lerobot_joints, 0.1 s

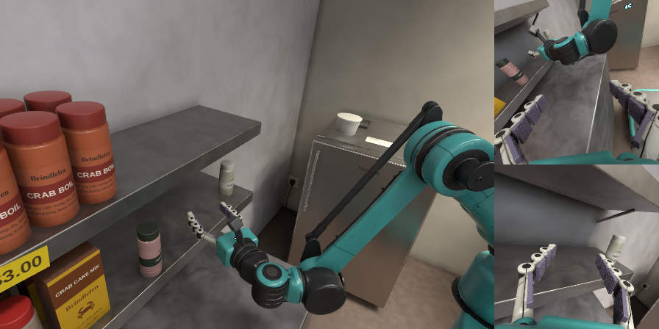R joints -35 54 152 90 -61 90, 703 24 80, 90 -44 0, -44 -90 0, 80. L joints 50 31 160 66 109 71, 399 272 60, 45 -81 -38, -89 -41 -17, 116. Torso joints 23. Camera 352 526 549, 40 -79 -46, -87 -49 9
{"right_j1.pos": -35.3, "right_j2.pos": 54.3, "right_j3.pos": 152.1, "right_j4.pos": 89.7, "right_j5.pos": -61.2, "right_j6.pos": 90.4, "right_grip.pos": 69, "left_j1.pos": 49.8, "left_j2.pos": 31.0, "left_j3.pos": 160.4, "left_j4.pos": 66.5, "left_j5.pos": 109.3, "left_j6.pos": 70.9, "left_grip.pos": 100, "t1.pos": 22.5}

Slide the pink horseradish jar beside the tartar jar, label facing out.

{"right_j1.pos": -36.8, "right_j2.pos": 52.1, "right_j3.pos": 156.2, "right_j4.pos": 89.6, "right_j5.pos": -50.8, "right_j6.pos": 90.4, "right_grip.pos": 69, "left_j1.pos": 49.7, "left_j2.pos": 31.0, "left_j3.pos": 160.4, "left_j4.pos": 66.4, "left_j5.pos": 109.2, "left_j6.pos": 70.9, "left_grip.pos": 100, "t1.pos": 22.5}
